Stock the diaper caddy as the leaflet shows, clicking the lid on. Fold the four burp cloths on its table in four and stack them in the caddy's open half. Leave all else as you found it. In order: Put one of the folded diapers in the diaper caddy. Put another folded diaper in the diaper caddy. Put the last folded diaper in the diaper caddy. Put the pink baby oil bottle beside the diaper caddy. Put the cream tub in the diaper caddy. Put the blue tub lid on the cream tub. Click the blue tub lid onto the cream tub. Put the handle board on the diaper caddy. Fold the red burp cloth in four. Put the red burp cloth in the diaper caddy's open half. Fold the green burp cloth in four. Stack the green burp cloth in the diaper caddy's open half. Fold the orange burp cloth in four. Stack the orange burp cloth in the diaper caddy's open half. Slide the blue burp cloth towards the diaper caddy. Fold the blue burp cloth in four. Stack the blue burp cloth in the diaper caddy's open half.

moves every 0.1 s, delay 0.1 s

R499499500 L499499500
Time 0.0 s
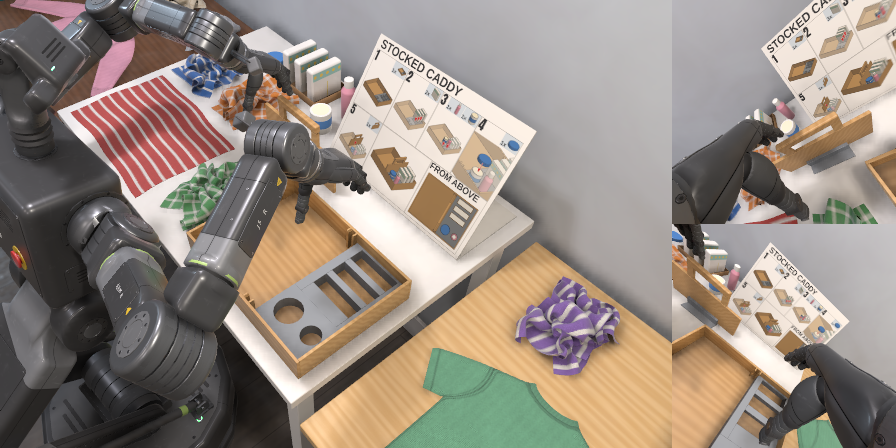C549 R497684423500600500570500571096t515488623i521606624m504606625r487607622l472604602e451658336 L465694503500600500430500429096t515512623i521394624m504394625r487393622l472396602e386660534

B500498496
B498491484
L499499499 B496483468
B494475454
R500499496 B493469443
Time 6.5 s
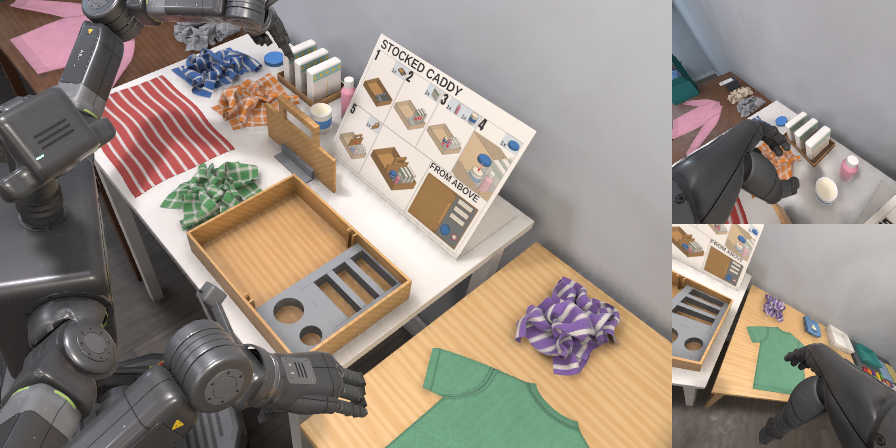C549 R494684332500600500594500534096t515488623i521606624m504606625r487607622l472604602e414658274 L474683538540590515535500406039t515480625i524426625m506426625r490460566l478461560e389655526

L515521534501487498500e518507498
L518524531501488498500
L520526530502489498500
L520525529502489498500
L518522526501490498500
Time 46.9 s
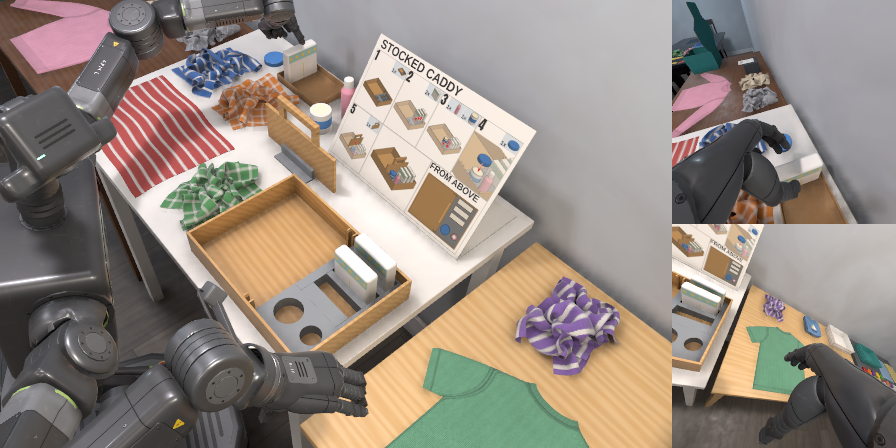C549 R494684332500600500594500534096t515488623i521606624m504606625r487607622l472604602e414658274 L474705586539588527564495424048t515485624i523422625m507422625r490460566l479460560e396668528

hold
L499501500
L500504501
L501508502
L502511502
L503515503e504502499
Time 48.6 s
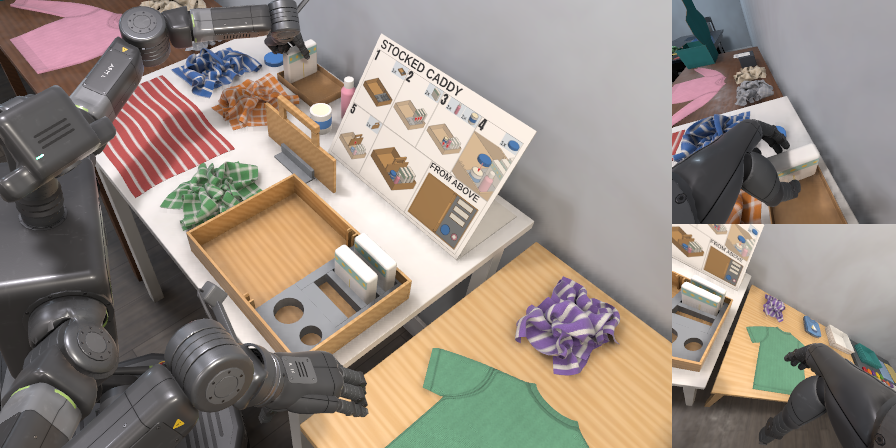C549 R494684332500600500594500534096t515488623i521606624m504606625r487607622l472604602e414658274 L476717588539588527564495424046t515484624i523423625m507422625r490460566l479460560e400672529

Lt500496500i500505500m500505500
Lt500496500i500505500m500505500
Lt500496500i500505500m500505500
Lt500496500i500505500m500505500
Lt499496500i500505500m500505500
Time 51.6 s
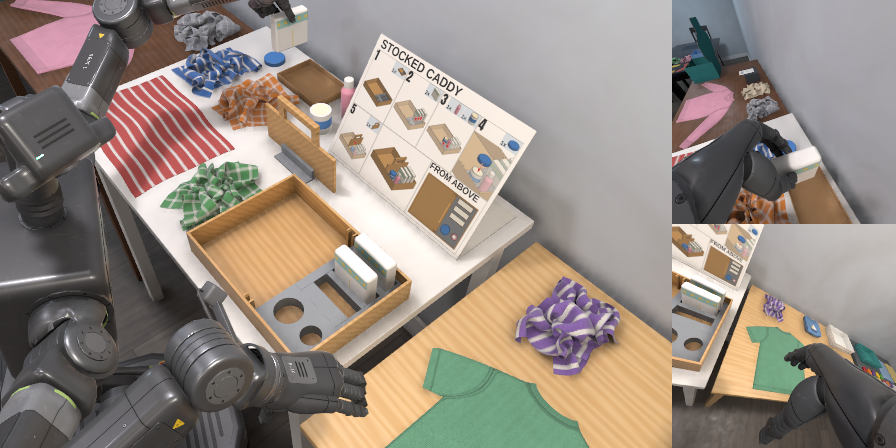C549 R494684332500600500594500534096t515488623i521606624m504606625r487607622l472604602e414658274 L471687579541587526560496420024t515473624i523435626m506434625r490457556l478458551e391660527

L494477454501515501500
L494479453501516501500e480494501
L495479451501516501500t500490498i500507498e483492499
L497482450501516501500e487494499
L499485450501516500500e491495499
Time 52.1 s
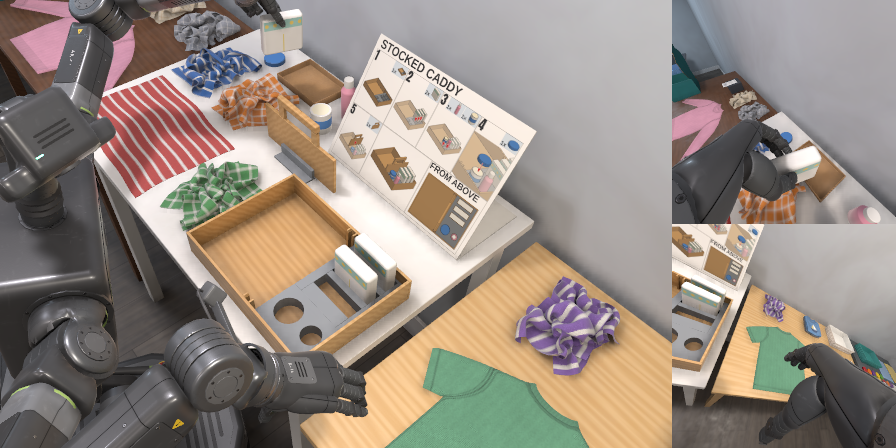C549 R494684332500600500594500534096t515488623i521606624m504606625r487607622l472604602e414658274 L468675554545588517536499407024t515473624i524435625m506434625r490457556l478458551e381657528

L501489450501516500500e494494498
L503493450500515500500e498494497
L505497449500515501500e502493496
L507499448499516501500e504493496
L507499448499516500500e506492495
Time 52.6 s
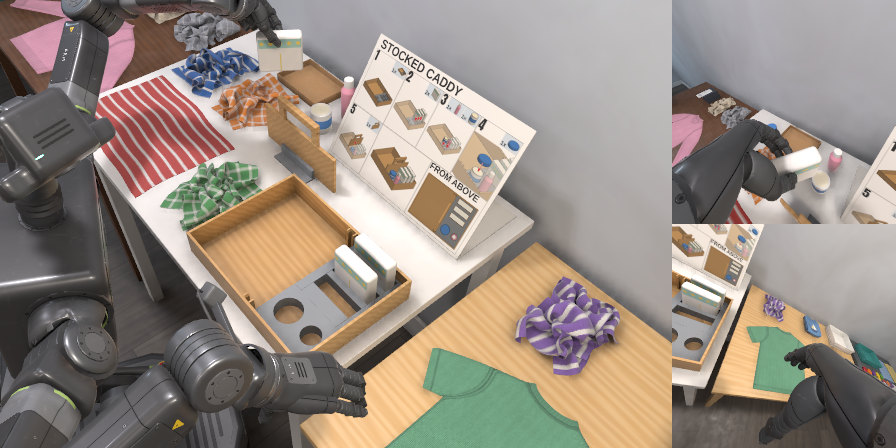C549 R494684332500600500594500534096t515488623i521606624m504606625r487607622l472604602e414658274 L469671527548588505509501400024t515474624i524436625m506434625r490457556l478458551e379654527

L506499449499515500500e507492495
L506499449500515500500e509491494
L507500448500516500500t501488497m500504499e511491493
L507500449500515500500e512490492
L507500448499516500500e514489490
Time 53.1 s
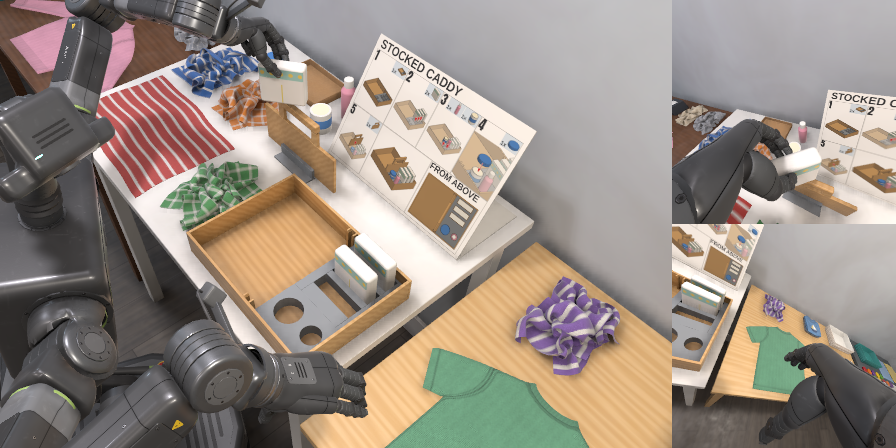C549 R494684332500600500594500534096t515488623i521606624m504606625r487607622l472604602e414658274 L473671500547588492482501402023t515474624i524436625m506435625r490457556l478458551e383650524

L507500450499515500500e515489489
L508502450499514500500e517489488
L510504450499513500500
L512506450499513501500t503488497
L513508452499512501500
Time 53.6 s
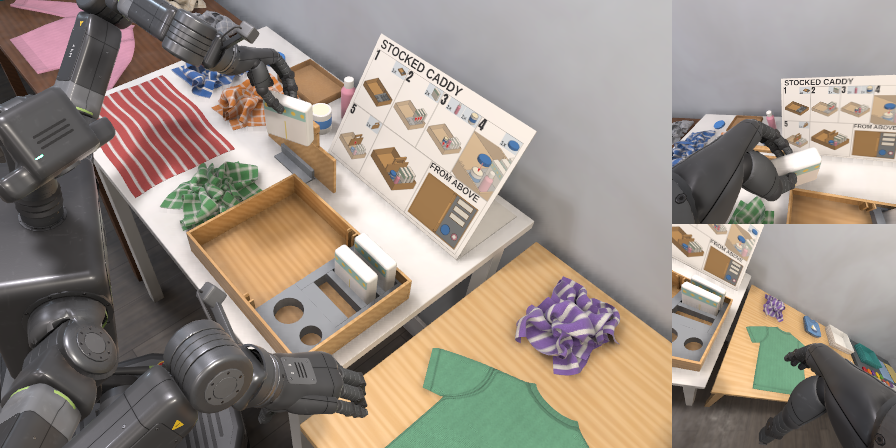C549 R494684332500600500594500534096t515488623i521606624m504606625r487607622l472604602e414658274 L478673473544588480458500409023t514473624i524436625m506434625r490457556l478458551e392644518

L514510453499510500500e527491480
L515510453499510500500e527491477
L515511452499510501500e529493476
L515512451499510501500e530495475
L515512452499509500500e529497475
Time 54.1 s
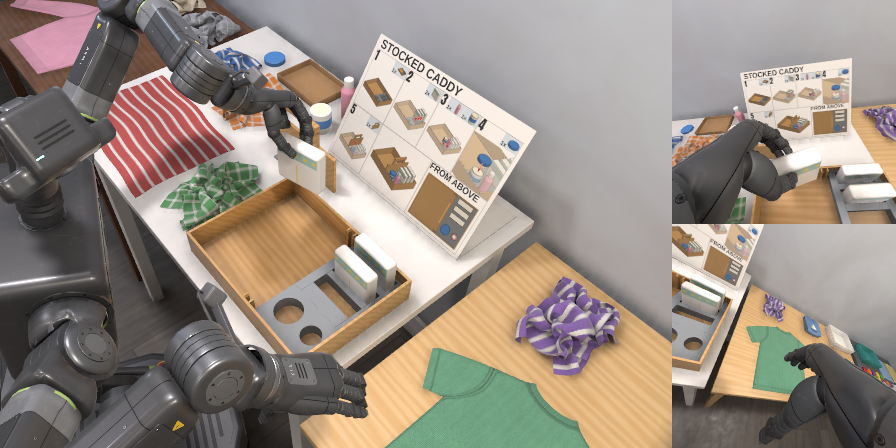C549 R494684332500600500594500534096t515488623i521606624m504606625r487607622l472604602e414658274 L485678447538588472442498418023t516473624i524435625m506435625r490457556l478458551e406639507

L515511453499509500500e528499473
L515511452498510500500e528501472
L515511453499510501500e527502471
L514512455499509501500e526504471
L513515459499508500500e524506473
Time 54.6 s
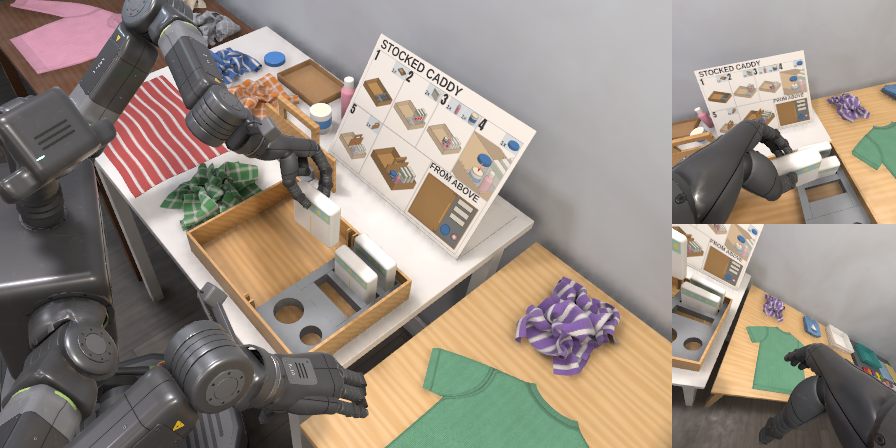C549 R494684332500600500594500534096t515488623i521606624m504606625r487607622l472604602e414658274 L493684425532588465431497428023t516473624i524435625m506435625r490457556l478458551e421639493

L512517467499506500500e521508477
L510520477499504500500e517509483
L509523485499503500500
L507525492
L506526495
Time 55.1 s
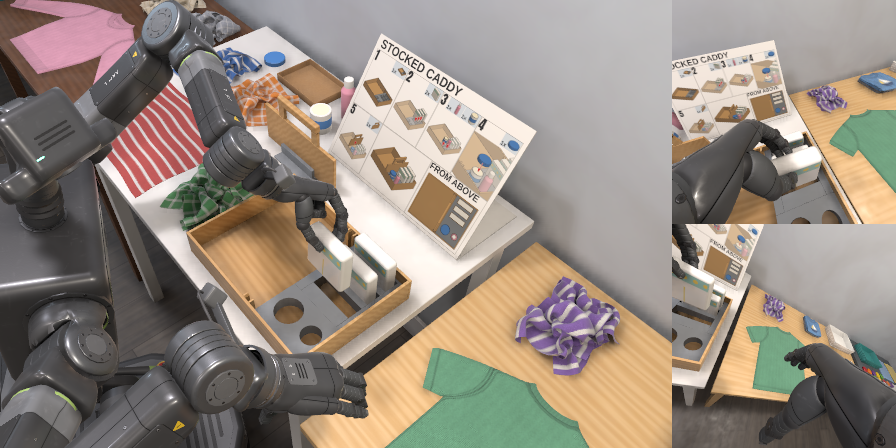C549 R494684332500600500594500534096t515488623i521606624m504606625r487607622l472604602e414658274 L499695408527588461424495435023t516473624i524435625m506435625r490457556l478458551e431643482

L505524497
L504520498
L503514499
L501509500e503502496
L500504500
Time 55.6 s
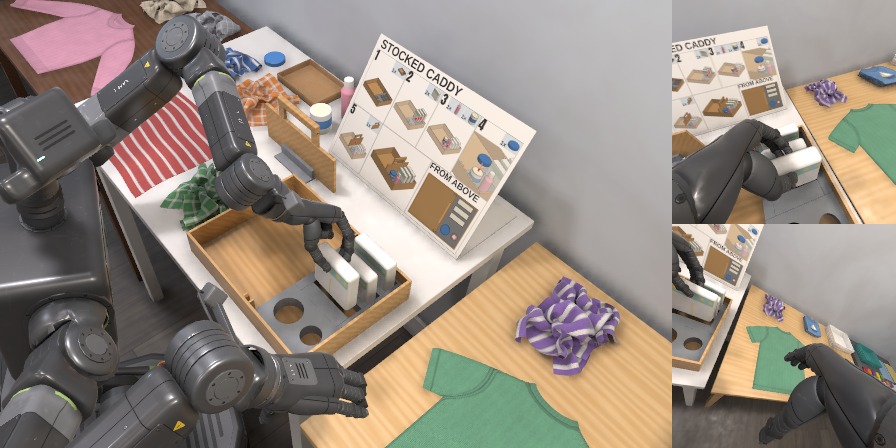C549 R494684332500600500594500534096t515488623i521606624m504606625r487607622l472604602e414658274 L502706407527588461424495436023t516473624i524435625m506435625r490457556l478458551e436649480

hold
L499499501
hold
hold
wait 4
L498499501500500499500
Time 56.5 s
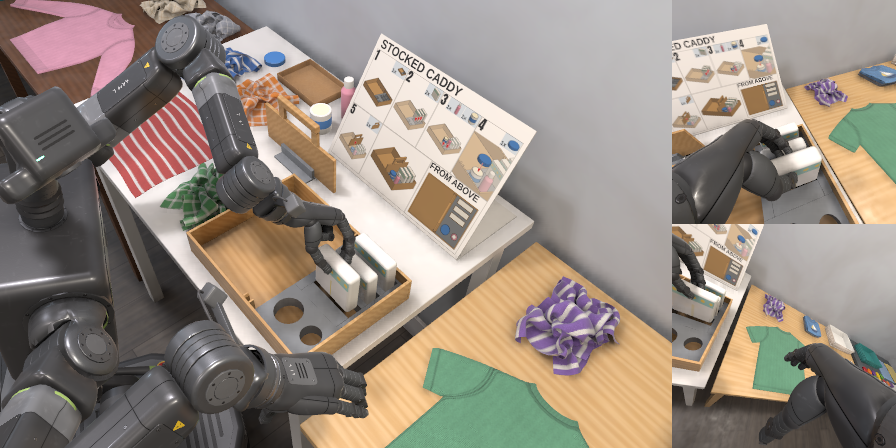C549 R494684332500600500594500534096t515488623i521606624m504606625r487607622l472604602e414658274 L502707407527588461424495436023t516473624i524435625m506435625r490457556l478458551e436649480

L498499501501500498500
L497500500502500498500
L497500499503499497500
L497501498504499496500
L496501498504499495500
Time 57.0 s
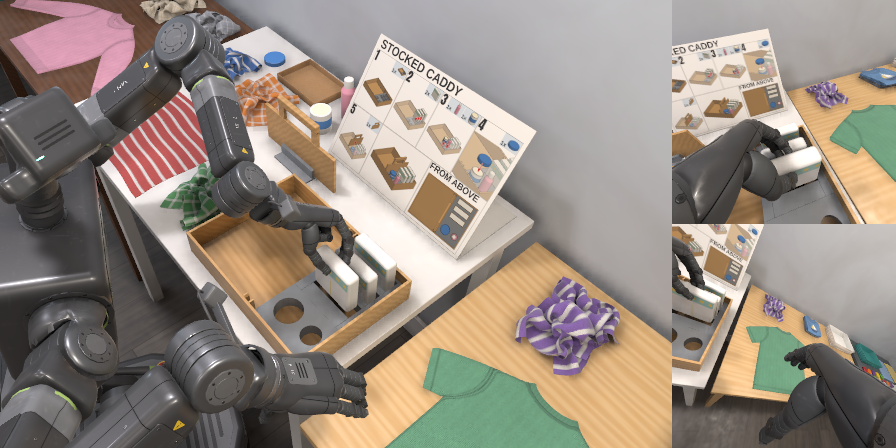C549 R494684332500600500594500534096t515488623i521606624m504606625r487607622l472604602e414658274 L502707407531588464424500435023t516473624i524435625m506435625r490457556l478458551e436648479

L496503498504499495500
L496504498503499496500
L498506499503499498500
L498508500
L499510501501500499500
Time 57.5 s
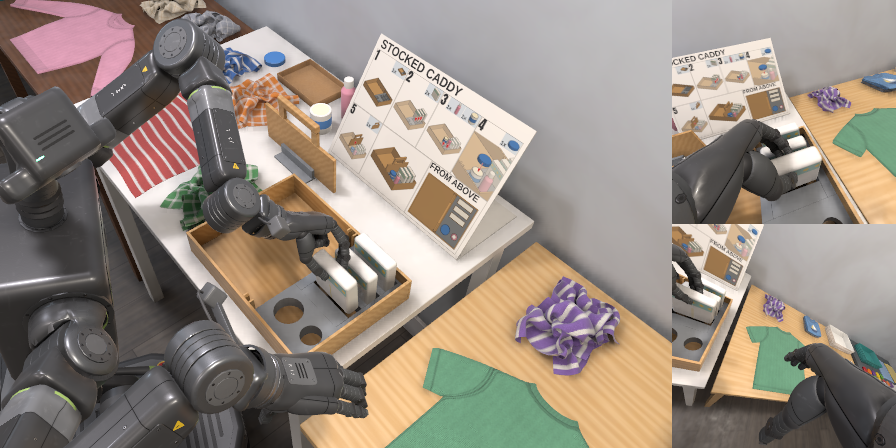C549 R494684332500600500594500534096t515488623i521606624m504606625r487607622l472604602e414658274 L501710406537588470425509434023t516473624i524435625m506435625r490457556l478458551e437647474

L499510501i498507498
L499509501e503503496
L499508501e502502497
L499506501e502502497
L499503500e502502498
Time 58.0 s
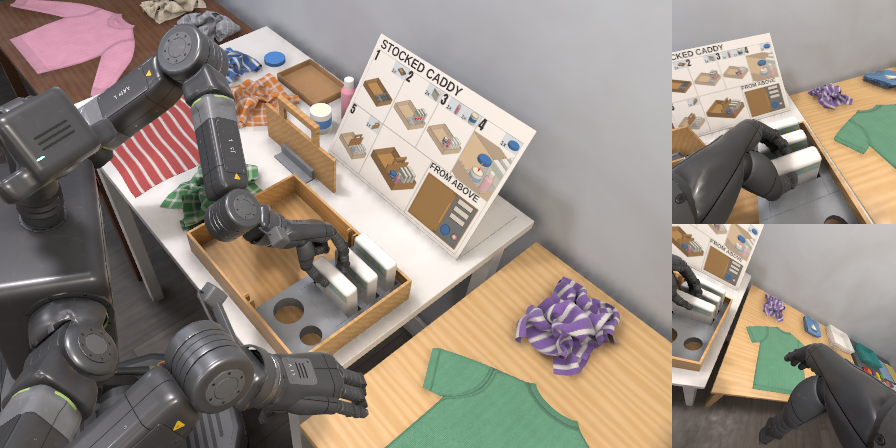C549 R494684332500600500594500534096t515488623i521606624m504606625r487607622l472604602e414658274 L501715406537588471425510434023t516473624i523435625m506435625r490457556l478458551e438649473

Le501500498
L499500501
hold
hold
hold
Lt501494499i500504499m500502499
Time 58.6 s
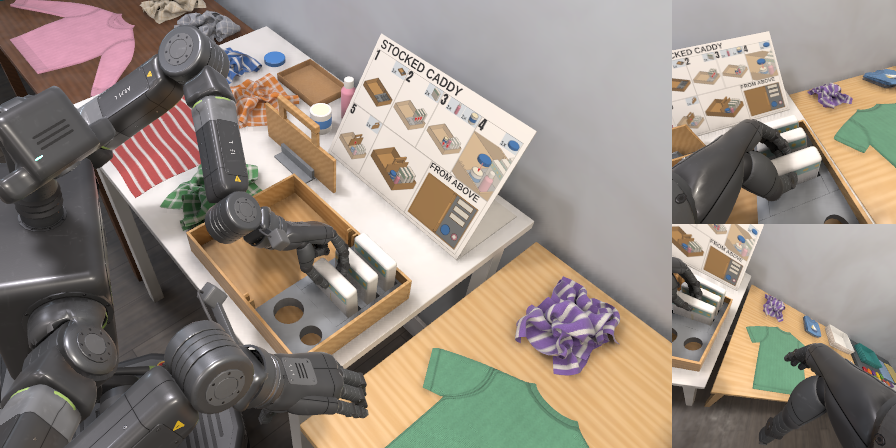C549 R494684332500600500594500534096t515488623i521606624m504606625r487607622l472604602e414657274 L501716406537588471425510434023t516473624i523435625m506435625r490457556l478458551e439649473

Lt499500500i500501500m500501500
Lt500501500i500499500m500499500
Lt500501500i500498500m500498500
Lt501501500i500497500m500497500
Lt500502500i500497500m500497500
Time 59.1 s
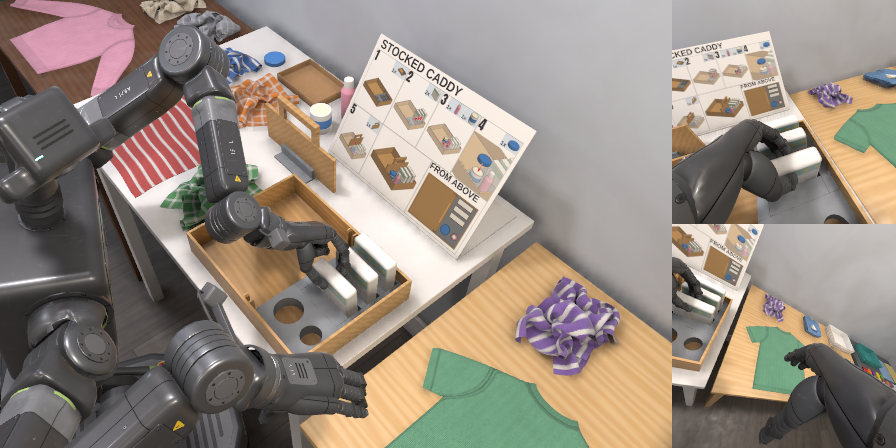C549 R494684332500600500594500534096t515488623i521606624m504606625r487607622l472604602e414657274 L501716406537588471425510434027t515476624i523433625m506433625r490457556l478458551e439649473

Lt500503500i500497500m500497500
Lt500502500i500497500m500497500r500502504l500501503
Lr500501503
Lr500501503
Lr500500502l500500502
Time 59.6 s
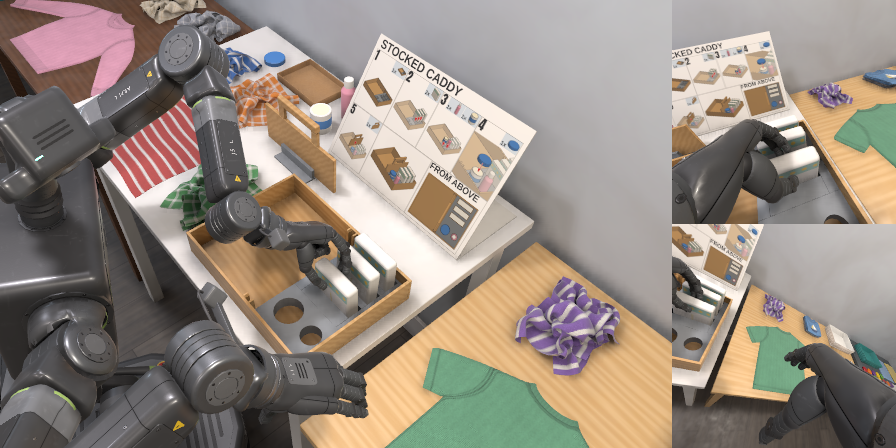C549 R494684332500600500594500534096t515488623i521606624m504606625r487607622l472604602e414657274 L501715406537588471425510434034t515478624i523429626m506429625r490458559l478459553e439649473

hold
L499498501r500500502
L499496501r500500502l501500502
L500494501
L500491501r500500502
L500488501r500501501l500501501
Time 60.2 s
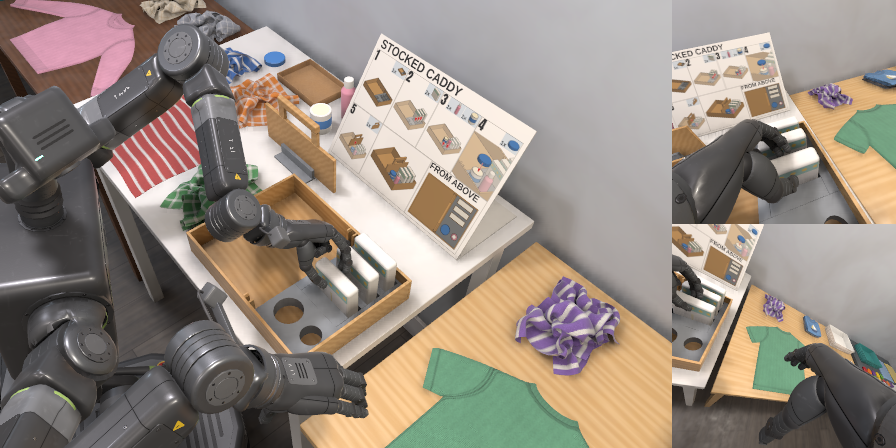C549 R494684332500600500594500534096t515488623i521606624m504606625r487607622l472604602e414657274 L501714406537588471425510434034t515478624i523429626m506429625r490458562l478460556e438649473

L500486501r500501502
L500486501r500501502l500500501
L500487502l501500502
L499490502r500500502
L499493501
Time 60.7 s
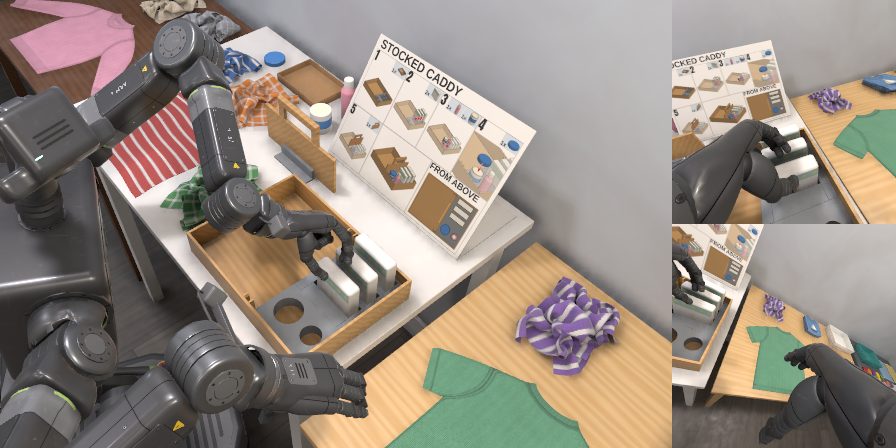C549 R494684332500600500594500534096t515488623i521606624m504606625r487607622l472604602e414657274 L501709406537588471425510434034t515478624i523429626m506429625r490459564l478460558e437647474

L500495501r500500501l500501501
L500497501
hold
hold
L497497506500500501500t500505500i500494500m500495500
L495494512t500511500i500489500m500489500e494496508
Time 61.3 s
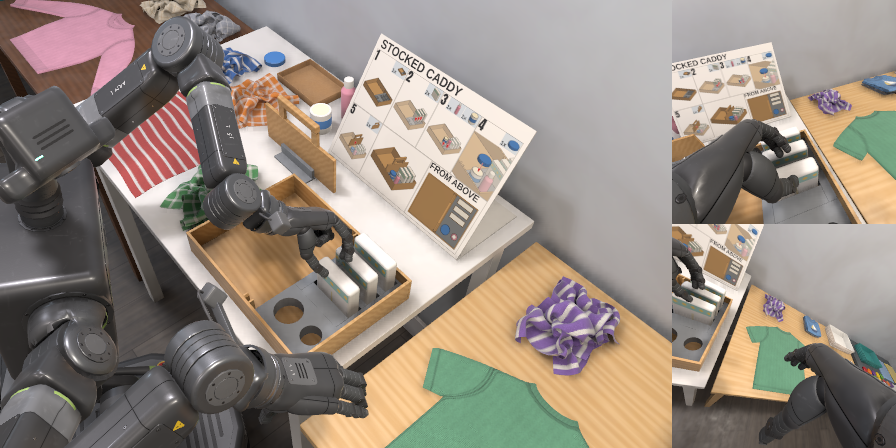C549 R494684332500600500594500534096t515488623i521606624m504606625r487607622l472604602e414657274 L501707406537588471425510434034t515478624i523429626m506429625r490459566l478461560e436646475

L493489520501500502500t500513500i500487500m500487500e488491514
L491485528501500503500
L489481537502501505500
L486479543502501505500
L486478545502501506500e473494535
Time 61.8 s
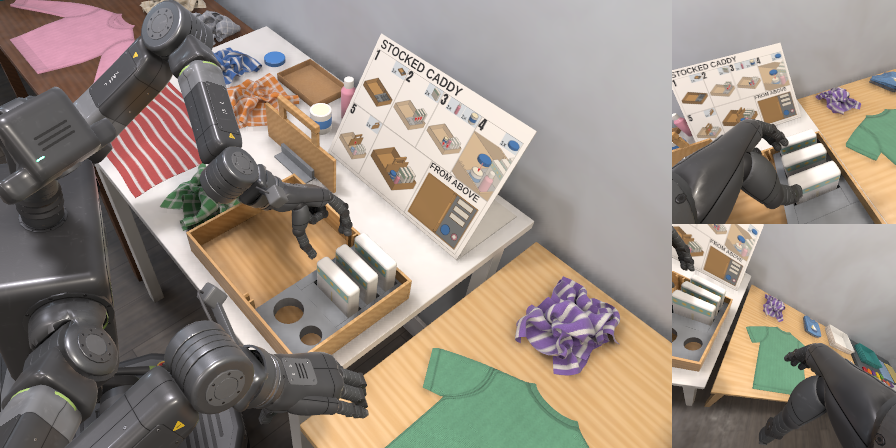C549 R494684332500600500594500534096t515488623i521606624m504606625r487607622l472604602e414658274 L498701418533590472425507435061t515491624i523415626m507415625r490459566l478461560e430643485

L486477545502501506500e471495533
L486477545503500506500e471497531
L486478546503500505500e471500529
L488480547503500505500e472502527
L490483548503500505500e474504525
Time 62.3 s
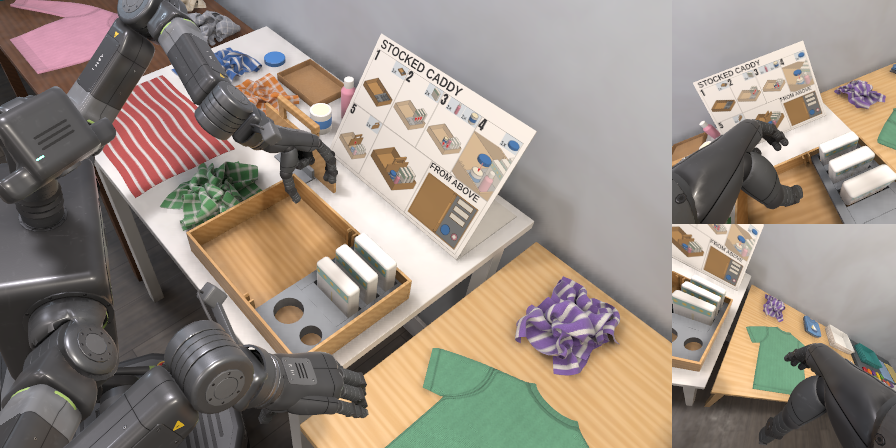C549 R494684332500600500594500534096t515488623i521606624m504606625r487607622l472604602e414658274 L491690440524594475424502436062t515492624i523415626m506415625r490459566l478461560e415641502

L492487549503499505500e477506522
L495491549504499505500e480507519
L498495551504498505500e483509517
L500496551505498504500e485509515
L501498553505497504500e486509514
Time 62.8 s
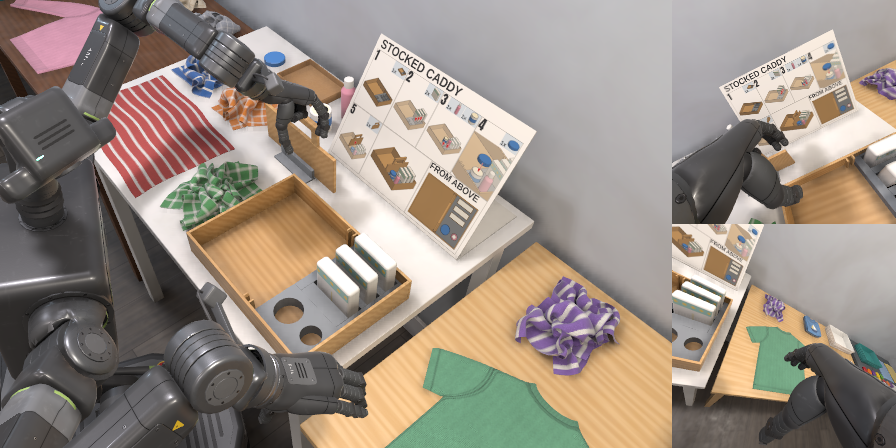C549 R494684332500600500594500534096t515488623i521606624m504606625r487607622l472604602e414658274 L487685465516597481424499435062t515492624i523415626m506415625r490459566l478461560e403645513

L500498552505497504500
L500498553504497504500
L500499552505497504500
L501499552505498504500e491507508
L502499550505498504500e493505506
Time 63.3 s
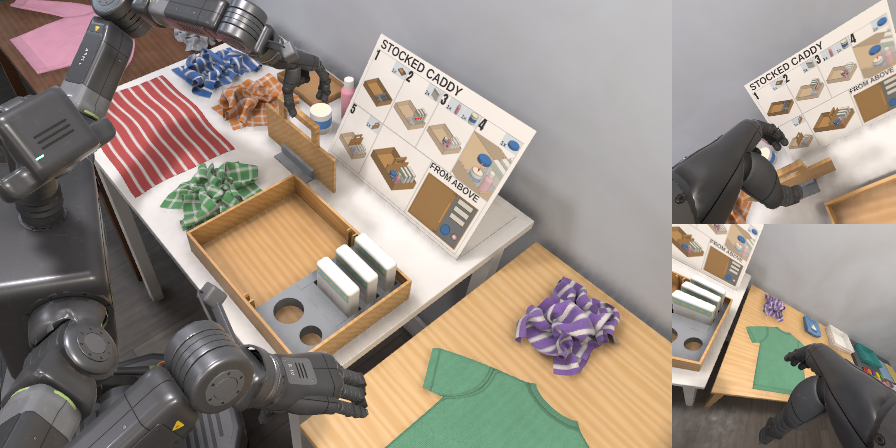C549 R494684332500600500594500534096t515488623i521606624m504606625r487607622l472604602e414658274 L487684492509599489428499431062t515492624i523415626m506415625r490459566l478461560e397650520

L504501549504498503500e496506505
L507505545503498503500e500507504
L511509541503499502500
L514511537503499501500
L517514534502499501500
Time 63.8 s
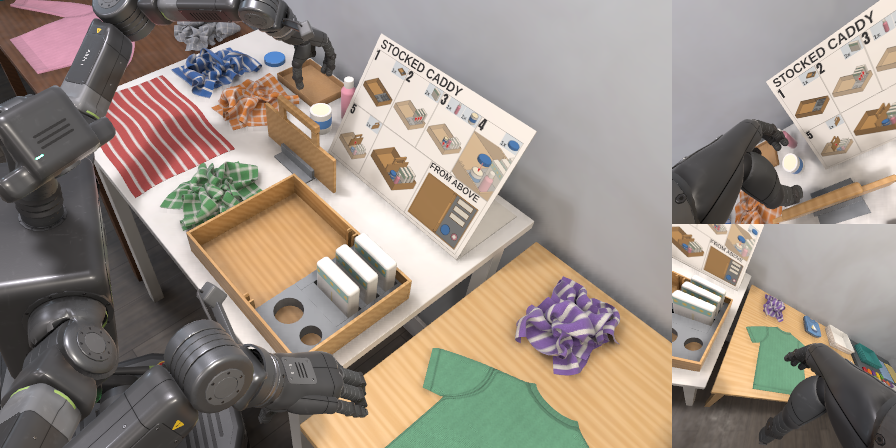C549 R494684332500600500594500534096t515488623i521606624m504606625r487607622l472604602e414658274 L490686516503600496429499429062t515492624i523415626m506415625r490459566l478461560e396653522

L518515531
L519516531501500500500
L519516531502500500500
L519516530502500501500
L519516530e519509494
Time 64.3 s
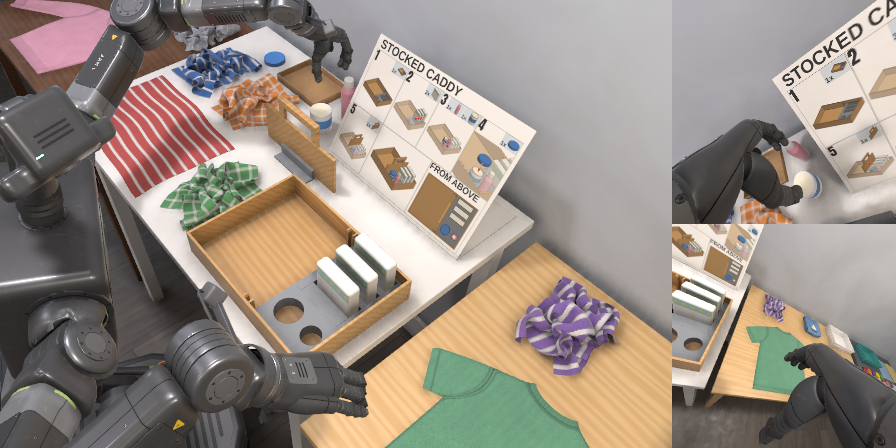C549 R494684332500600500594500534096t515488623i521606624m504606625r487607622l472604602e414658274 L499694533501600498430500429062t515492624i523415626m506415625r490459566l478461560e403659522

L517514526e518506493
L513511523501500500500e516507494
L509507516
L505505510
L502501505
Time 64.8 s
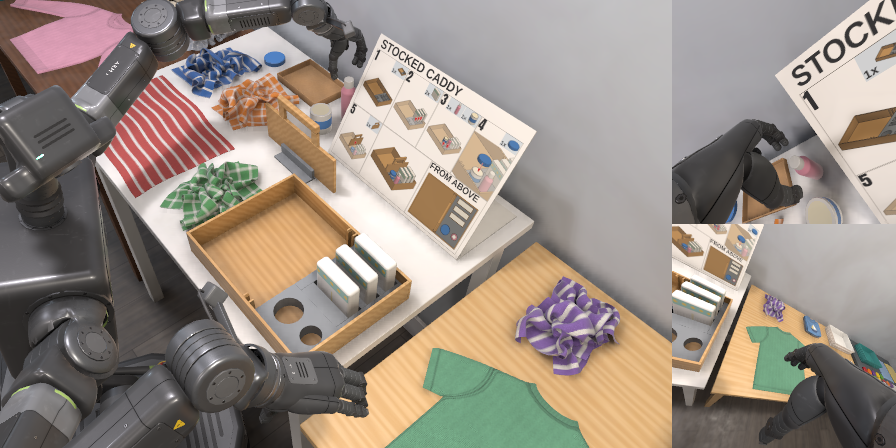C549 R494684332500600500594500534096t515488623i521606624m504606625r487607622l472604602e414658274 L508701546500600499430499429062t515492624i523415626m506415625r490459566l478461560e412663519

hold
hold
L499499500
hold
L499501500
L499504500
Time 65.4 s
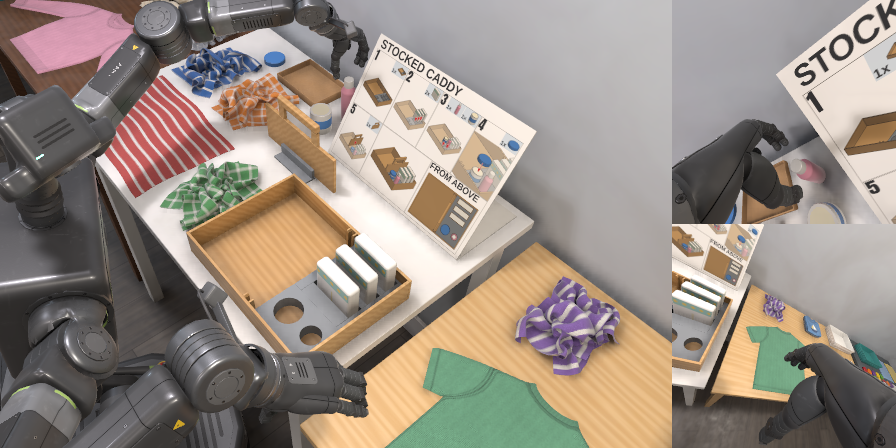C549 R494684332500600500594500534096t515488623i521606624m504606625r487607622l472604602e414658274 L508702547500600500430500429062t515492624i523415626m506415625r490459566l478461560e413664519

L499509501
L500515501
L500521501
L500526501
L500526501
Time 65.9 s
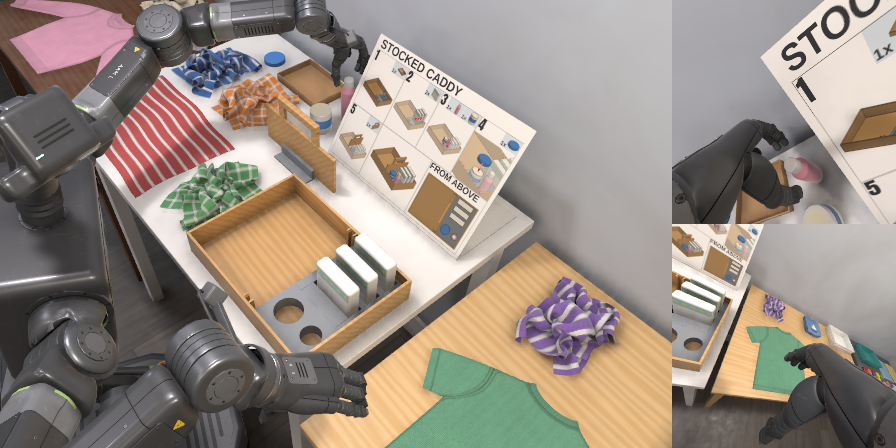C549 R494684332500600500594500534096t515488623i521606624m504606625r487607622l472604602e414658274 L509708547500600500430500429062t515492624i523415626m506415625r490459566l478461560e413666520

L500524501501500500500
L500518500
L499513500e501503501
L499507500e501500500
hold
